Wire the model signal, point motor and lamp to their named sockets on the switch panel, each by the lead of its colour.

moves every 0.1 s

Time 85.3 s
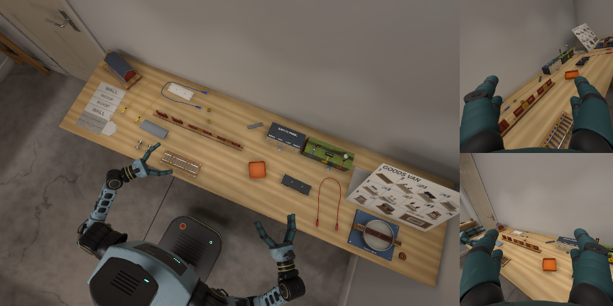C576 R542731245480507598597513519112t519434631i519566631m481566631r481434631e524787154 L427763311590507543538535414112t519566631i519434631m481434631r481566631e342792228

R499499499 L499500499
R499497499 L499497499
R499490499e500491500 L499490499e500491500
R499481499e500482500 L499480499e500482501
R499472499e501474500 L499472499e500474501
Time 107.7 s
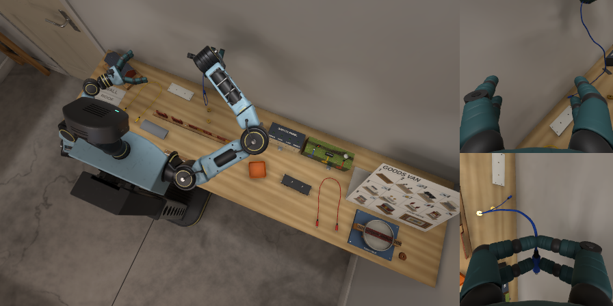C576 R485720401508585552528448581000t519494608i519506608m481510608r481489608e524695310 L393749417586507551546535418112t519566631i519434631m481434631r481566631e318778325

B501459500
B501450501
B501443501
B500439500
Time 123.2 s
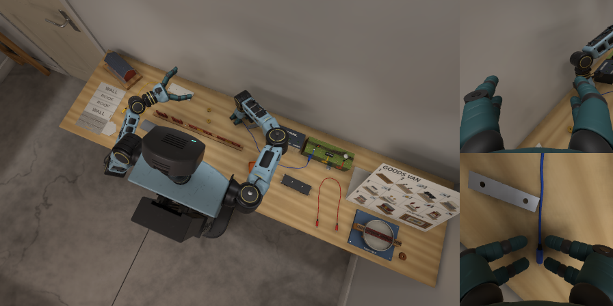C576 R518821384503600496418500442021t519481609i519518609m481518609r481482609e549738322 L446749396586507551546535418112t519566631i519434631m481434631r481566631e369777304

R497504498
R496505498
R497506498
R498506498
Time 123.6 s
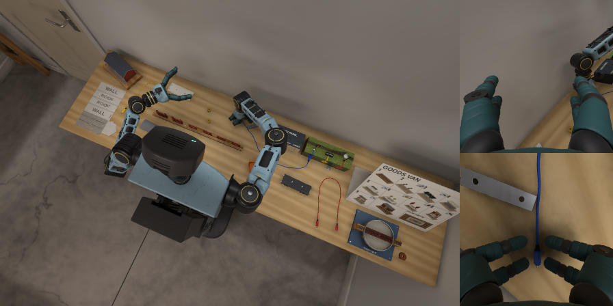C576 R517823383503600496418500442021t519481609i519518609m481518609r481482609e548738323 L446749396586507551546535418112t519566631i519434631m481434631r481566631e369777304

R499506498
R500506499
R500506499
R500506499
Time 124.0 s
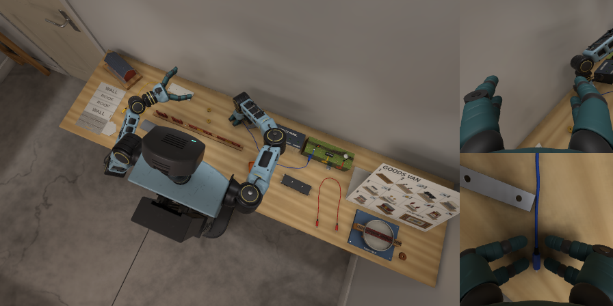C576 R516825383503600496418500442021t519481609i519518609m481518609r481482609e547740323 L446749396586507551546535418112t519566631i519434631m481434631r481566631e369777304

R500505499
R500505498
R501506498
R501508498
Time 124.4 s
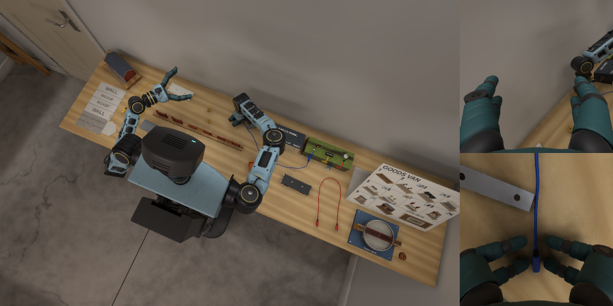C576 R516826383503600497418500442021t519481609i519518609m481518608r481482608e546741323 L446749395586507551546535418112t519566631i519434631m481434631r481566631e369777304

R501499499m500501501
Rr500499502
Rm500502502
Rm500502502
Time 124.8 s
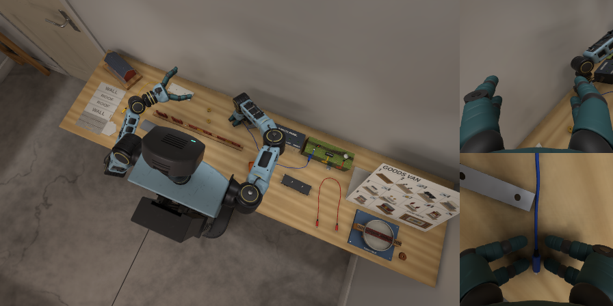C576 R516826383503600497418500442021t519481609i519518609m481518608r481482608e546741323 L446749396586507551546535418112t519566631i519434631m481434631r481566631e369777304

hold
R500500498r500499502
Rt500505500i500495500m500496501r500504501
Rm500495500r500505500
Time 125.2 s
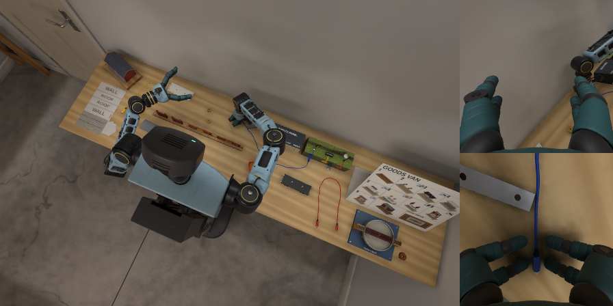C576 R516826383503600496418500442021t519481609i519518609m481519609r481482609e546740323 L446749396586507551546535418112t519566631i519434631m481434631r481566631e369777304

Rt500505500m500495500r500505500
Rt500505500i500495500m500495500r500505500
Rt500505500i500495500m500495500r500505500
Rt500505500m500495500r500505500
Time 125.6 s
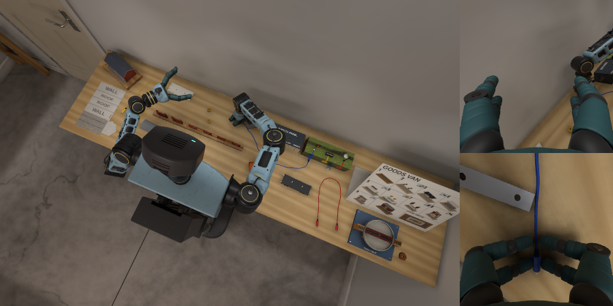C576 R516826383503600496418500442008t519488609i519512609m481513609r481487609e546740323 L446749396586507551546535418112t519566631i519434631m481434631r481566631e369777304

Rt500505500i500495500m500501500r500499500
Rt500505500i500495500
Rt500504500i500495500
Rt500501499i500499499m500497499r500503499
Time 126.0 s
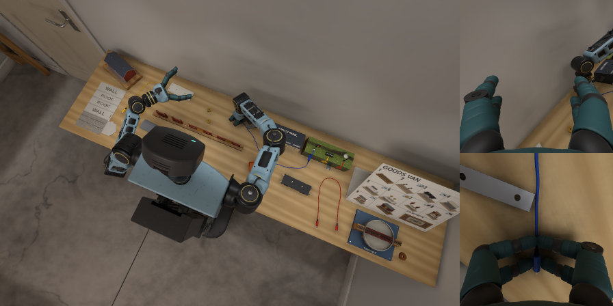C576 R516826383503600496418500442000t519494609i519507609m481513609r481487609e546741323 L446749396586507551546535418112t519566631i519434631m481434631r481566631e369777304

Rt500504496i500494494m500491495r500509495
Rt500507493i500488490m500485491r500515491
Rt500509492i500486488m500484488r500516488
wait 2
R501497499
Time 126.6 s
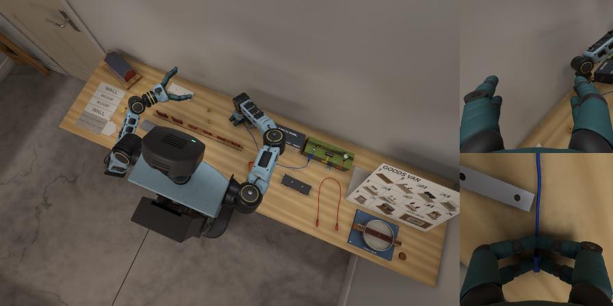C576 R516826383503600496418500442000t519495608i519506608m481511608r481490608e546741323 L446749396586507551546535418112t519566631i519434631m481434631r481566631e369777304

R501493499
R501485498501500500500
R500476498503501500500
R502468496506503501500
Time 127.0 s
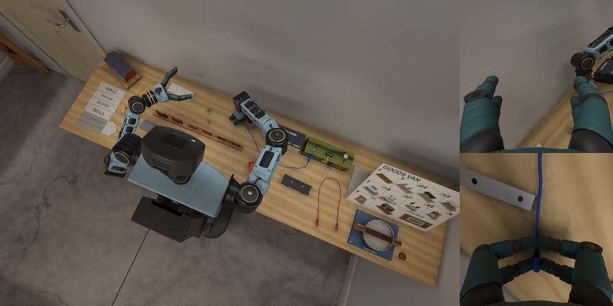C576 R516821383503600498418501443000t519495608i519506608m481511608r481490608e549738322 L446749396586507551546535418112t519566631i519434631m481434631r481566631e369777304

R504463493509506501500
R508463487512510501500
R511465481514513501500e539478473
R515471475515516502500e539480469
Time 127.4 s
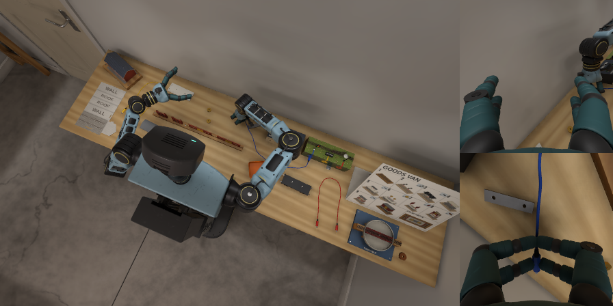C576 R519809380503599512412508453000t519495608i519506608m481511608r481490608e560732316 L446749396586507551546535418112t519566631i519434631m481434631r481566631e369777304

R518477470515517502500
R520486467516517503500
R521492466517516503500
R522498463517516502500
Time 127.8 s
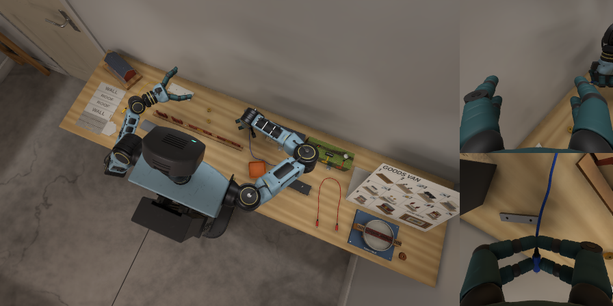C576 R525805371503596528405512470000t519495608i519506608m481511608r481490608e573728303 L446749396586507551546535418112t519566631i519434631m481434631r481566631e369778304

R523501460515517502500
R525501457510519503500
R527500455505520504500
R527499454498520504500
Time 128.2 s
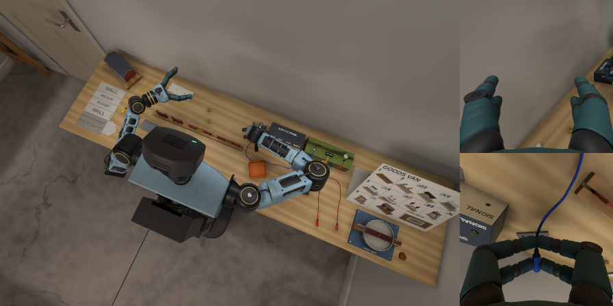C576 R534805356508592540401511495000t519495608i519506608m481511608r481490608e581729286 L446749395586507551546535418112t519566631i519434631m481434631r481566631e369778304

R526499455492519505500
R525499458487518506500
R524500462484517507500
R523504468483517507500
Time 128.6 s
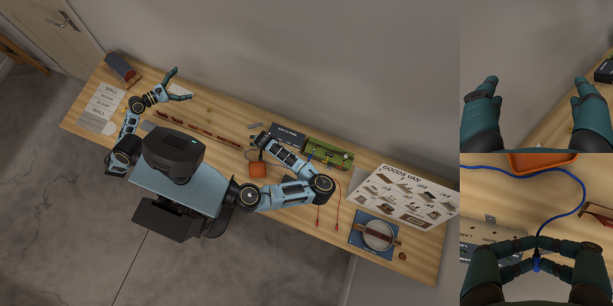C576 R542805344509596528401505512000t519495608i519506608m481511608r481490608e584727273 L446749395586507551546535418112t519566631i519434631m481434631r481566631e369778305

R522510473483517507500
R519518480483516507500e500499501
R515526487484515507500
R511530494486513507500
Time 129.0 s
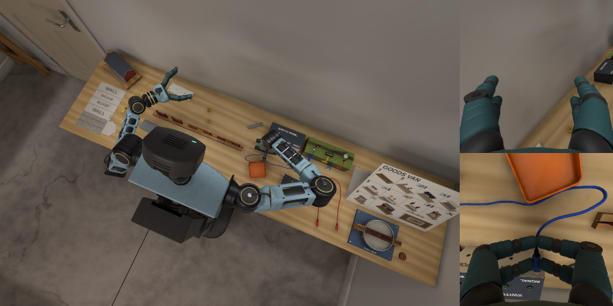C576 R549811336503600506405501532000t519495608i519506608m481511608r481490608e584727272 L446749395586507551546535418112t519566631i519434631m481434631r481566631e369778305

R508529500488510506500
R505524503491506504500
R503517504
R501510503498501501500
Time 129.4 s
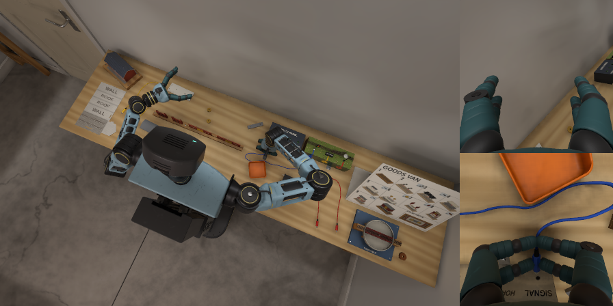C576 R551819337499600496408500538000t519495608i519506608m481511608r481490608e583730277 L446749396585507551546535418112t519566631i519434631m481434631r481566631e369778304

hold
R500501500
R500500499500500500500
hold
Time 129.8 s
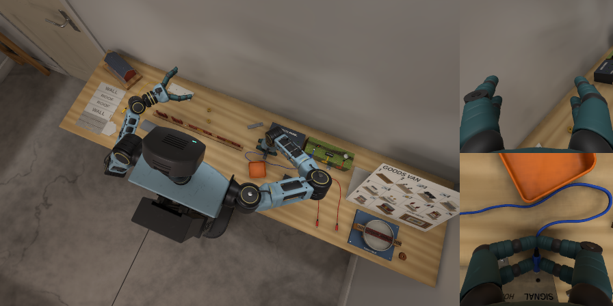C576 R551820337498600495408500538000t519495608i519506608m481511608r481490608e583731278 L446749395586507551546535418112t519566631i519434631m481434631r481566631e369778304

hold
hold
hold
R499499499
R498499500
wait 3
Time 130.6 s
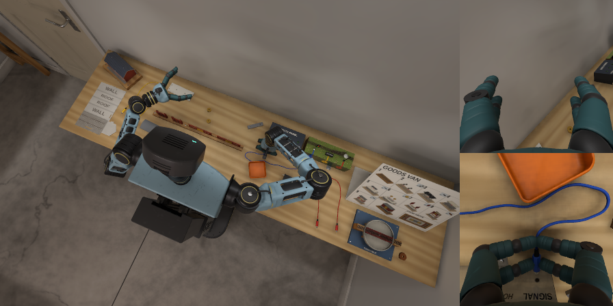C576 R551820337498600495408500538000t519495608i519506608m481511608r481490608e583731279 L446749396586507551546535418112t519566631i519434631m481434631r481566631e369778304

R500500499
R500500500
R500499501501499500500
R500499503
R501499504502499499500
R501499504502499499500
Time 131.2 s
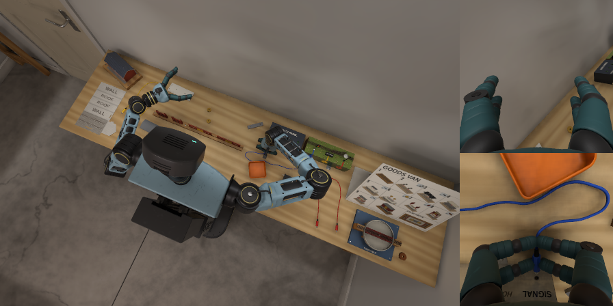C576 R551820338498600496407500537000t519495608i519506608m481511608r481490608e582731279 L446749395586507551546535418112t519566631i519434631m481434631r481566631e369778304

R501499504
R501499505
R502499506
R502499506
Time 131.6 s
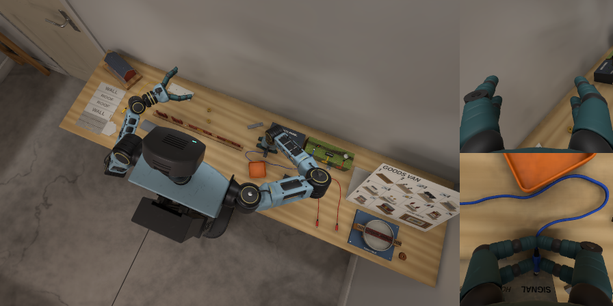C576 R552820340499600497407500537000t519495608i519506608m481511608r481490608e582731280 L446749395586507551546535418112t519566631i519434631m481434631r481566631e369778304

R503499506
R502499506
R503500506
R503500507
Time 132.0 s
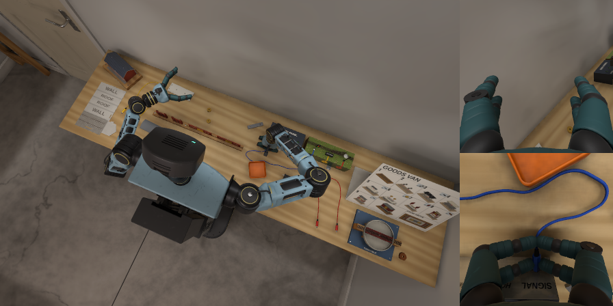C576 R552820342499600497407500537000t519495608i519506608m481510608r481490608e582731281 L446749395586507551546535418112t519566631i519434631m481434631r481566631e369778304

R503500509
R503499509
hold
R502499505
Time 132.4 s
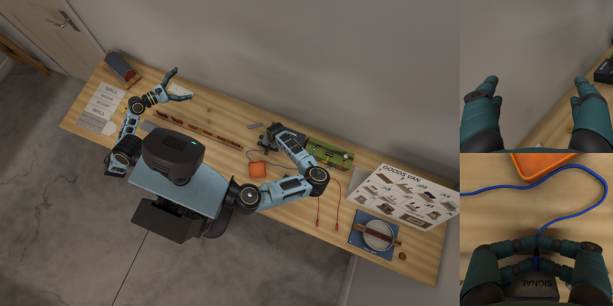C576 R553820343499600497407500537000t519495608i519506608m481510608r481490608e582731282 L446749395586507551546535418112t519566631i519434631m481434631r481566631e369778305

R501499503
hold
R500499502
hold
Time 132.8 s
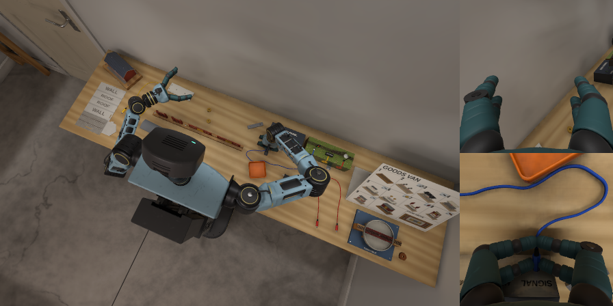C576 R553820343499600498407500537000t519495608i519506608m481510608r481490608e582731282 L446749395586507551546535418112t519566631i519434631m481434631r481566631e369778305

R500499502
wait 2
R499499499
R498499497i500487489m500486489
Rt500504496i500492493m500490493r500511492
Rt500496499i500502498m500498498r500502497
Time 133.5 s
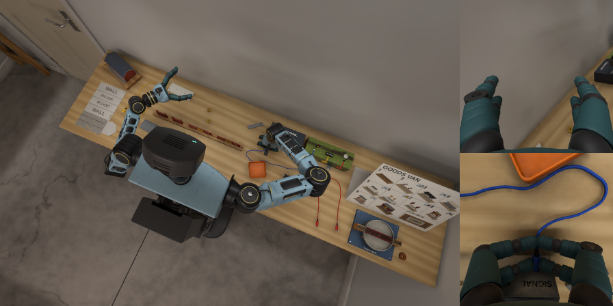C576 R553820343499600498407500537000t519495608i519506608m481510608r481490609e582731281 L446749396585507551546535418112t519566631i519434631m481434631r481566631e369778305

Rt500491501i500509501m500505501r500496500
Rt500490502i500510502m500506501r500495501
Rt500493502i500508502r500496500
Rr500497500
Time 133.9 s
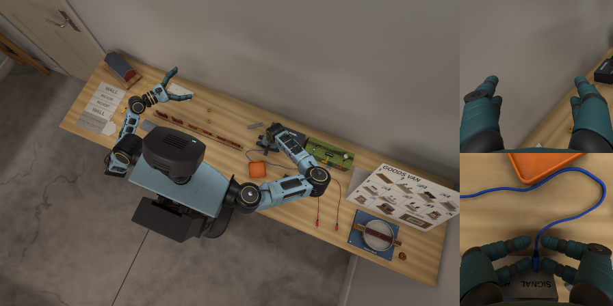C576 R552820342499600498407500537011t519486609i519513609m481514609r481486609e582731281 L446749396585507551546535418112t519566631i519434631m481434631r481566631e369778304

Rm500501500r500499500
Rt500497500i500503500m500503500r500497500
R500497500501500500500i500503500
R500494500502500499500m500502500
